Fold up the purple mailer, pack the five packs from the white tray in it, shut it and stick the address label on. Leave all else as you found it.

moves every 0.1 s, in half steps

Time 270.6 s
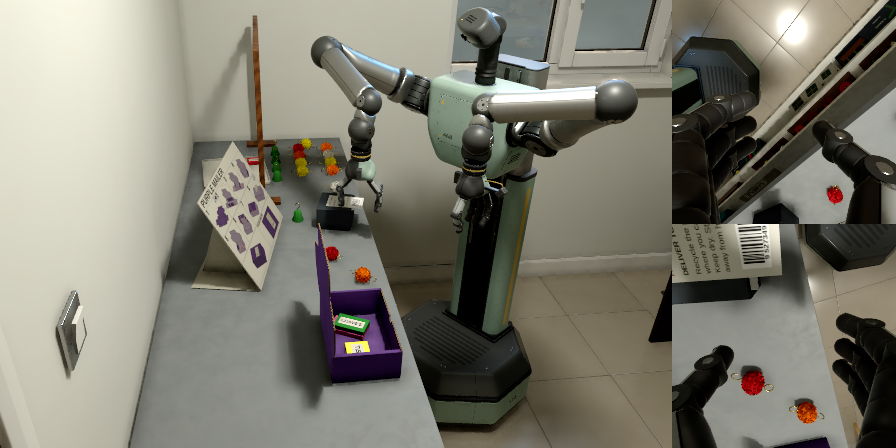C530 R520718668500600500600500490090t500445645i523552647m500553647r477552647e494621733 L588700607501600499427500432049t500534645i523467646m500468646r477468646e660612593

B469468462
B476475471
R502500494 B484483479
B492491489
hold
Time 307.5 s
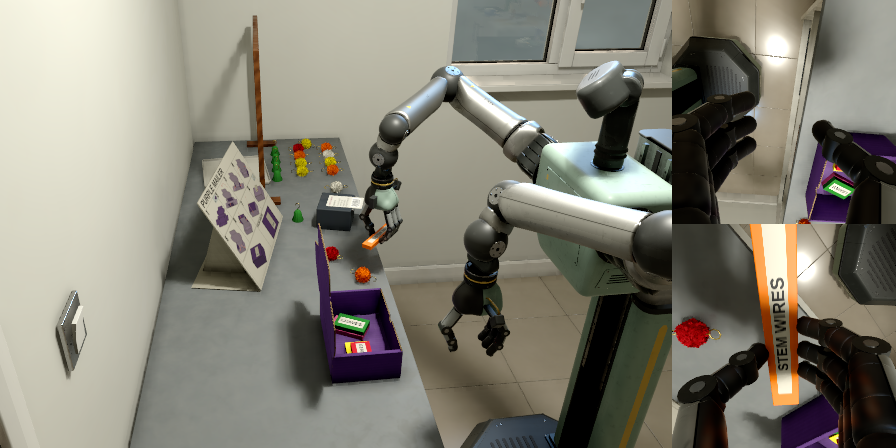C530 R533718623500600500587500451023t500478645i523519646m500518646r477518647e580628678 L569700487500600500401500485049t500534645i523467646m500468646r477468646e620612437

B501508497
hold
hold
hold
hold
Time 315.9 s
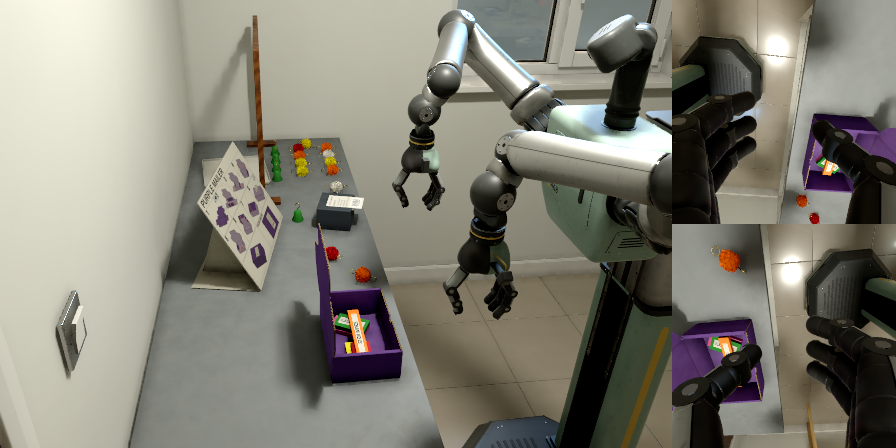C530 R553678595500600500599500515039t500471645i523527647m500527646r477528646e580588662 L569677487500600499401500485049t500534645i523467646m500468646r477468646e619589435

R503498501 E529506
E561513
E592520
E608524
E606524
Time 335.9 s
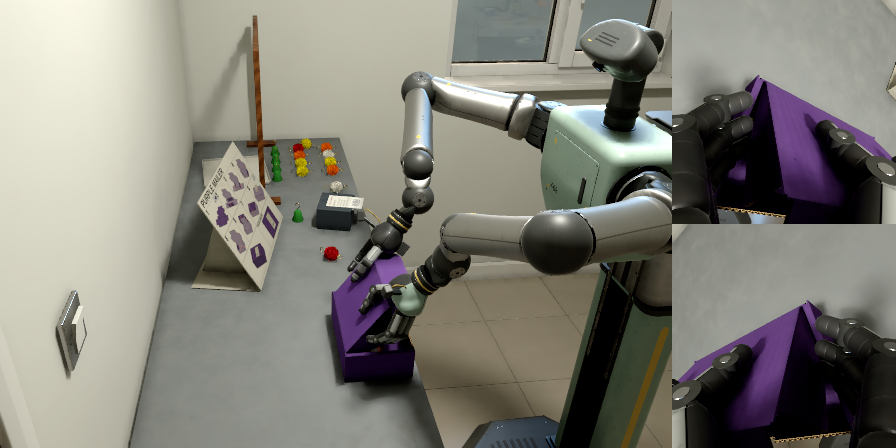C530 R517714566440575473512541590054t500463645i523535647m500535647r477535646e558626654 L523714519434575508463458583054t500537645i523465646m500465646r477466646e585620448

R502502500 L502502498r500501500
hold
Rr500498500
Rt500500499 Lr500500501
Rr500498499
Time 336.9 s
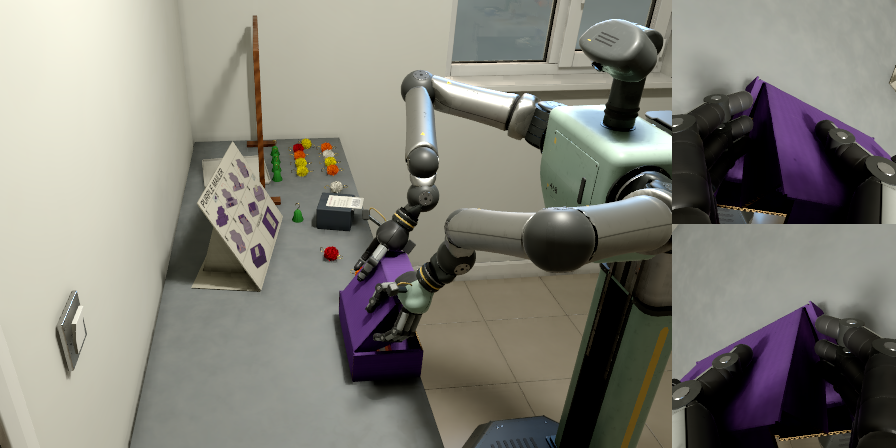C530 R522713565443578475515540590054t500463645i523535647m500535647r477536647e557624652 L527712519439578509462460583054t500537645i523465646m500465646r477464647e586618448

R521510507498500512500 L520512499498502512500
R513512508498500512500 L514512498498500512500
Lr500502500
hold
L502500498
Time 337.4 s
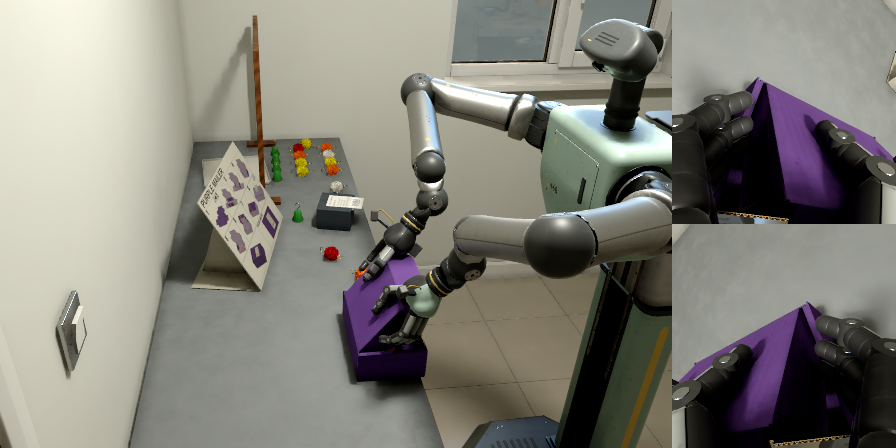C530 R524714566438574474512542590054t500463645i523535647m500535647r477535647e557627653 L530714519434575509465459584054t500537645i523465646m500465646r477464646e586620447

hold
Lr500502500
hold
R502500498501500492500 L502502500501500492500e497492506
R502504498503500482500 L502504500503500482500
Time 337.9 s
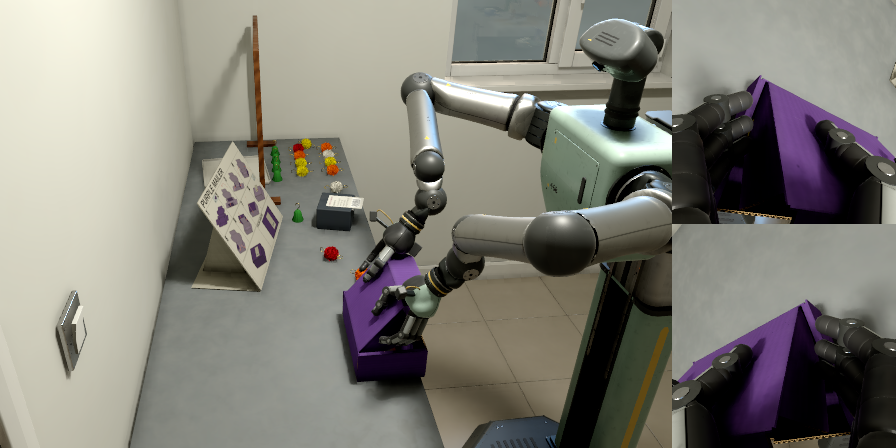C530 R524715566440576474513541590054t500463645i523535647m500535647r477535647e557626653 L530714519436576509463459584054t500537645i523465646m500465646r477465646e586619448

R502506498503500476500r500499499 L502506500503500476500
R502508500504500472500 L502508500504500472500
R500506500504500470500r500499500 L500508500504500470500
R500506500505500468500 L500508502504500470500
R502506500502500472500 L500506502504500472500t500499499
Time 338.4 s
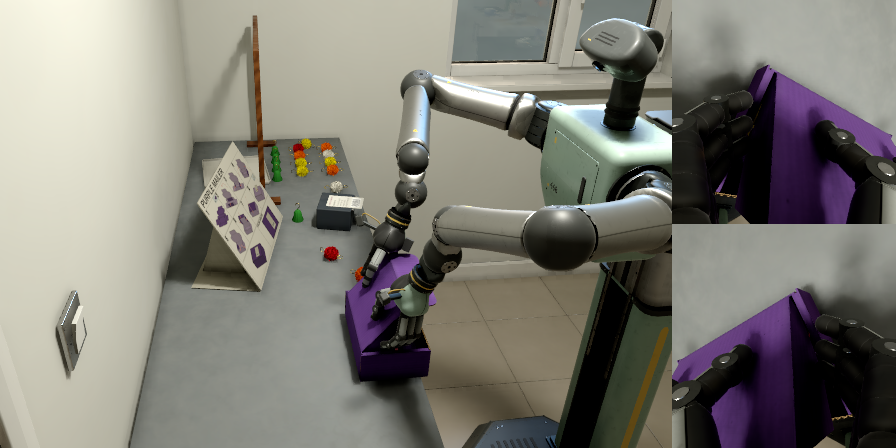C530 R524717566464591478524532592055t500463645i523535647m500535647r477535646e557624651 L530717519459590512453467582054t500537645i523465646m500465646r477465647e585618448

R502506498501500476500t500501501r500499500 L502506500504500474500
R502506498503500480500 L502504500503500480500
R502504500502500484500e494494483 L502504500502500486500
L502502500501500492500
R502500500t500502500 Lt500499501
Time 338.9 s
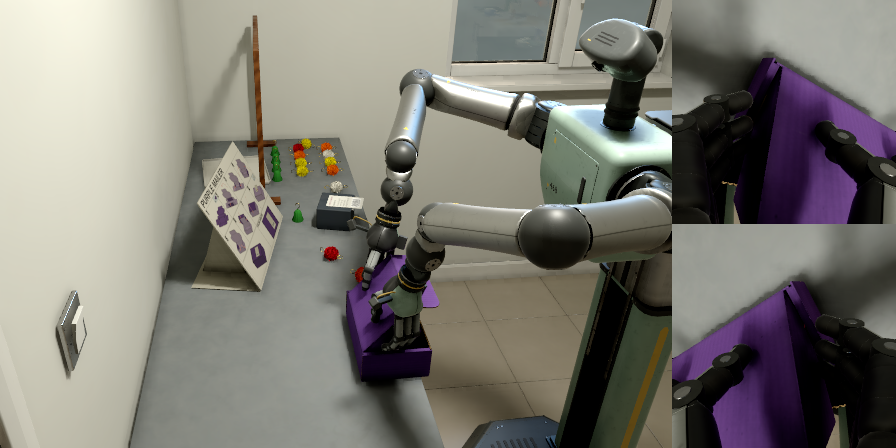C530 R524718566476595479528527592055t500462645i523535647m500535647r477536646e556623649 L530718519472595515449472581054t500537644i523465646m500465646r477465647e584618450

Rr500498500 Lt500498501
L502500500498500500500
L502500500
R502500500502500498500
R502502500 L502504500
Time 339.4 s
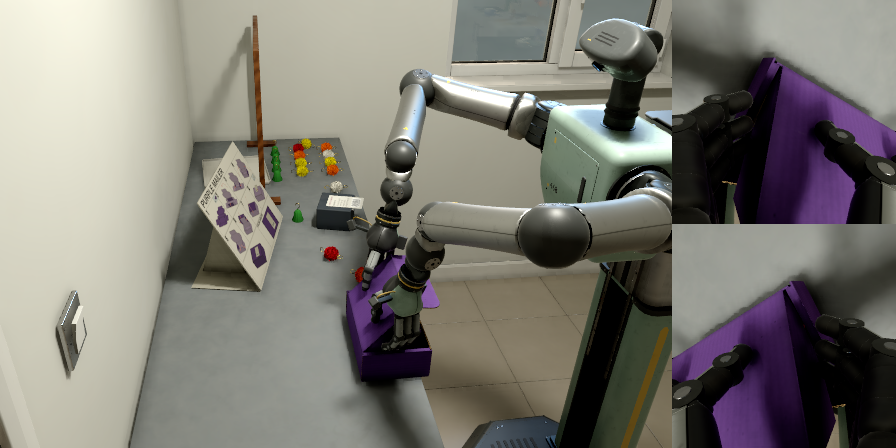C530 R524718566477595479528527592055t500463645i523535647m500535647r477536647e556623649 L530718519472595514449473582054t500537645i523465646m500465646r477465647e584618450

R500506500t500502499r500497500 L500506500
R500510500 L500510498
R500510500t500502499 L500510500
R500508500t500502500 L500508500t500499500
R500506500 L500508500
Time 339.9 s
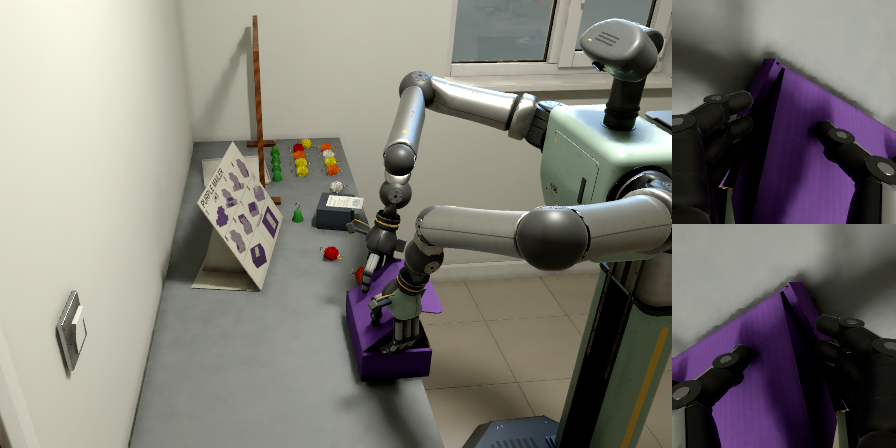C530 R524720566477595480528526592054t500463644i523535647m500535647r477535647e556624648 L530720519473595514449473582054t500536645i523465646m500465646r477465647e584619451

R500504500
hold
L500502500
hold
R502500502t500500501i500501500m500501500r500498500
R497492522t500496501i500504500m500505500r500503500
R489478545t500492500i500508500m500508500r500507500 Lr500503500
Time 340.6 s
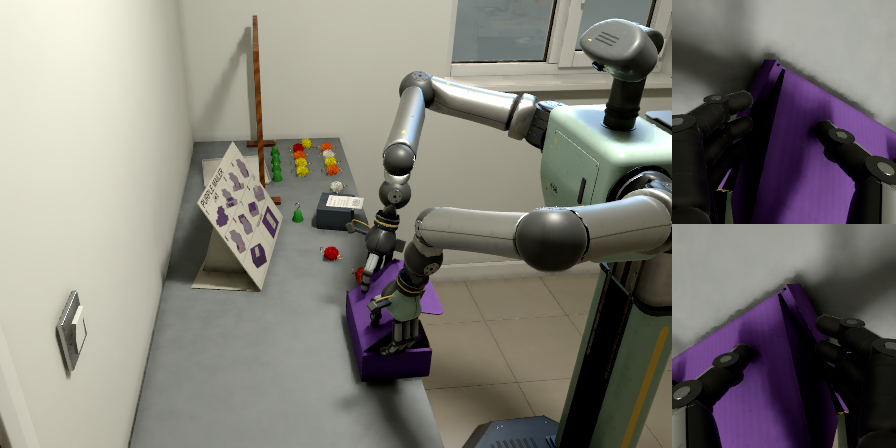C530 R524721568477595480528526592056t500462645i523536647m500536647r477535647e557624650 L530721519473595514449473582054t500537645i523465646m500465646r477465647e583619451

R494438540t500492500i500507500r500508500
R506398515498504502500t500494500
R530388488496526499500t500497500
R555402466493554495500e502440472
R565426453494568489500e491438438 Lt500500501
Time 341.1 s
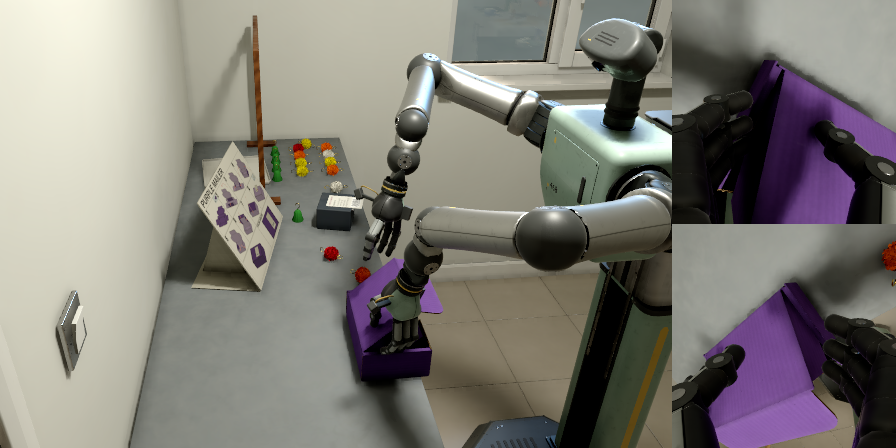C530 R529698570474595481546529584069t500456645i523543647m500543647r477543647e561612654 L530721519472595514449473582054t500537645i523465646m500465646r477465647e583619451

R563446444499572482500e491422408 Lt500500501
R547482440507568467500e487432383 Lt500499500r500501499
R529512438513562451500e480466370
R517530438516558444500e476502371 Lt500499499
R514534441516554444500e479524380 Lr500501500
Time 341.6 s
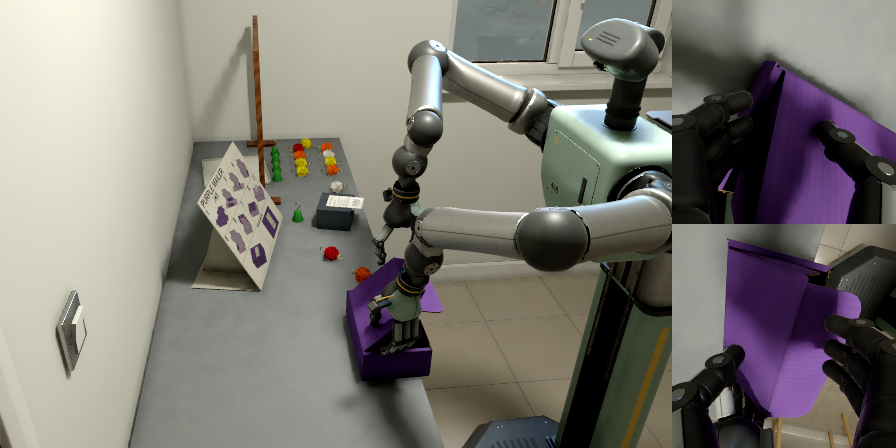C530 R539695555500600500592500540070t500455645i523543647m500543647r477543647e557600624 L530721519472595514449473582055t500537645i523465646m500465646r477465646e583619451

R516540442512546457500e487528397
R520546446508536475500 L502498500
R521546454503520496500 L500492484
R517546464498508516500 L495486463498504498500
R513536478495502523500 L479478463499518480500t500498500r500500501
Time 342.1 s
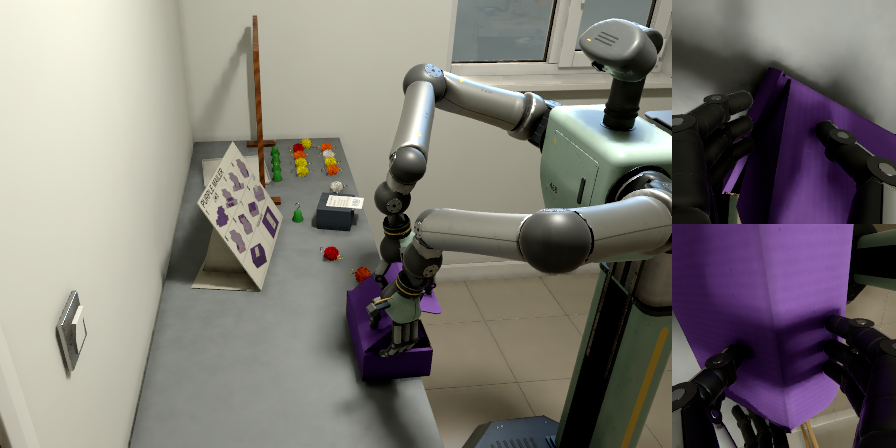C530 R544708542517599503598483512070t500455645i523543647m500543647r477543647e554609606 L529720515473595514450474582054t500537645i523465646m500465646r477466646e585619448

R507522491495500520500 L463474478502536460500t500499500e470476552
R500514502498500516500 L439498499502536460500r500499500e445496589
R495510503498500512500 L424532509502526472500t500501500e434530608
R495508503499500510500t500501499r500499500 L446558510500514486500
R495506503499500508500e495512505 L477564507
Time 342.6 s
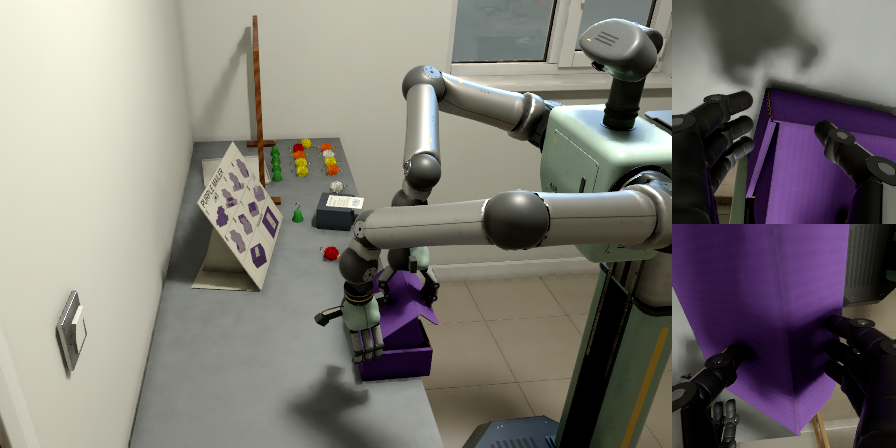C530 R544711540504600500599496513071t500455645i523543647m500543646r477544647e554609607 L516722513504598518466484593054t500537645i523465646m500465646r477465646e574621468

R498506502499500508500 L503558505
R498506500499500506500i500499500 L516542502
R490510499499500506500m500499500 L512522502
R480518499499500506500r500498499 L506508501
R480526499498500512500
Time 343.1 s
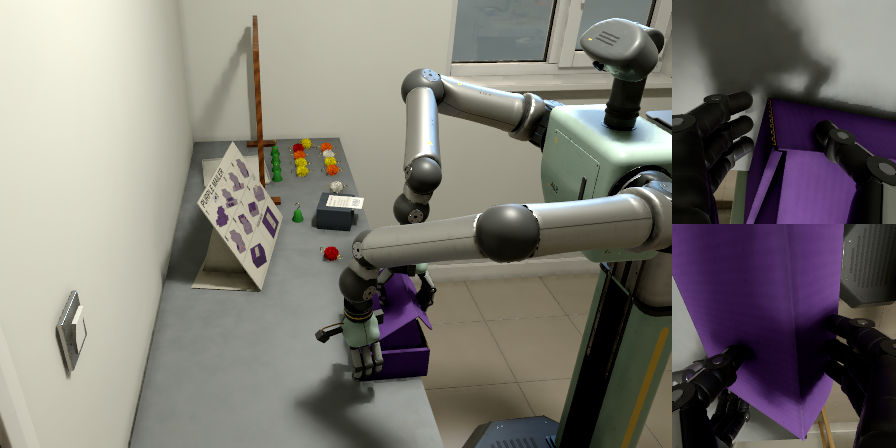C530 R541714540498600499599502513070t500456644i523543647m500544646r477544647e553612607 L516734514504598518466484593054t500537645i523465646m500465646r477465646e573627468

R492530501497500520500t500499501r500497500
R508532503498500530500m500498500
R518530503497500536500
R516520502496500528500i500498500
R506508501t500501500r500496500 Lt500500501
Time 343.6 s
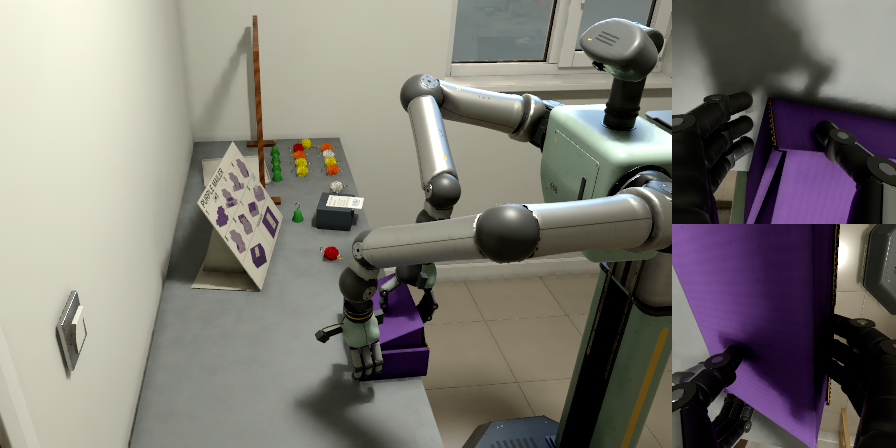C530 R541722540475597497596525513072t500454645i523543646m500544646r477544646e552614605 L516734514504598518466484593054t500537645i523465646m500465646r477465646e573627468

Rt500501500r500497501
Rt500504499i500498500m500497500r500497500 Lt500499501
Rt500506499i500497500
Rt500504500
R500500502501500496500t500501500i500499500m500499500r500499500
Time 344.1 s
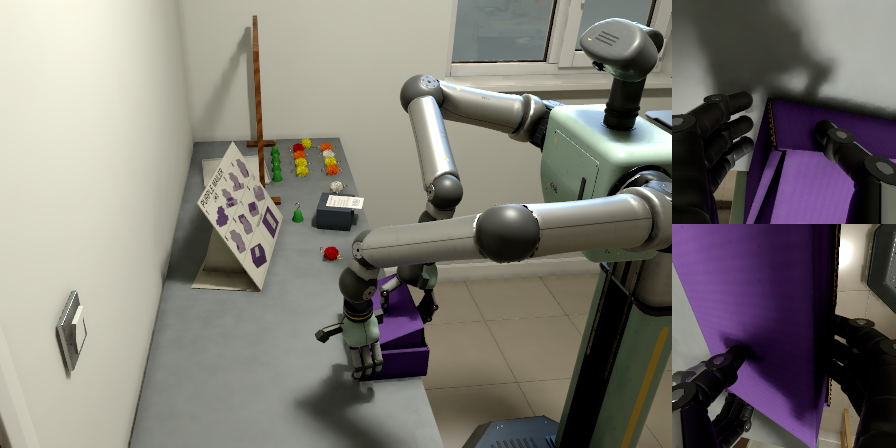C530 R541722540474597496596526513069t500457645i523543646m500543646r477544646e552614605 L516734514504598518466484593054t500537646i523465646m500465646r477465646e573627468

R500500502501498490500t500498500i500501500m500501500r500501500
R504504503502498484500t500497500 Lt500500499
R510508503503500482500i500501500m500501500r500501500
R514512504503500478500t500497501i500502500m500502500r500501500
R514510504503500476500t500496501i500503500m500503500r500503500
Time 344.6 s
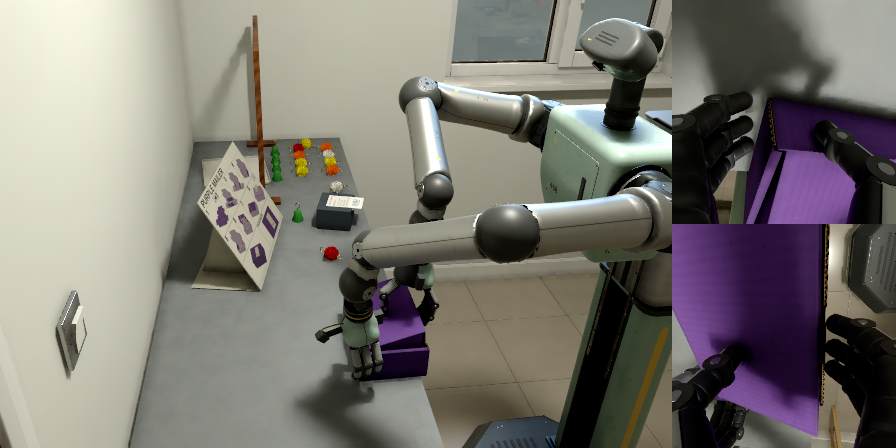C530 R543723540487599498598513514074t500453645i523544647m500545646r477545646e552616606 L516734514504598518466484593054t500537645i523465646m500465646r477465646e573627468

R512510504503500476500t500493501i500507500m500506500r500506500
R510510503503500478500t500491500i500508500m500508500r500508500
R506512503502500484500t500491500
R502510502501500490500t500492499 Lt500499500
R502506502t500493499
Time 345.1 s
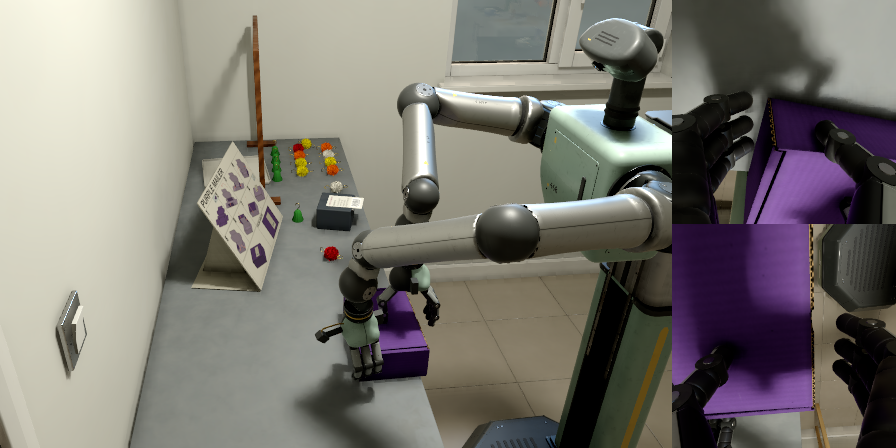C530 R544726540502600500599498514090t500445645i523552647m500553646r477553646e551619606 L516734514504598518466484593054t500537645i523465646m500465646r477465646e573627468

R502504502t500495499
hold
Rt500497500
R502502502t500498500
R502504502 L490490501
Rt500499500 L474478498500498500500
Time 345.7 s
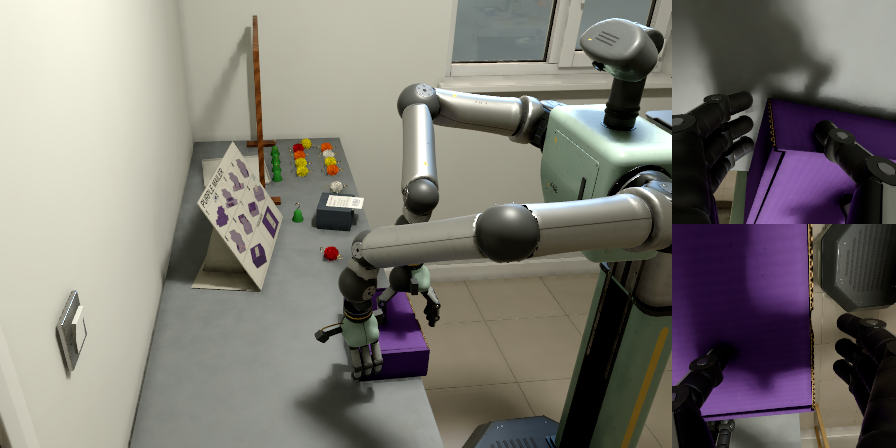C530 R545726540502600500599498514093t500442644i523553647m500553646r477553646e551620606 L515733514504598518466484593054t500537645i523465646m500465646r477465646e572627469

R502506502t500500501 L470452498
Rt500501500 L474430496
R498504502 L484410496500496500500t500501500
R492504501t500501500 L495402495498488500500
R484504500t500501501 L518416490496468497500
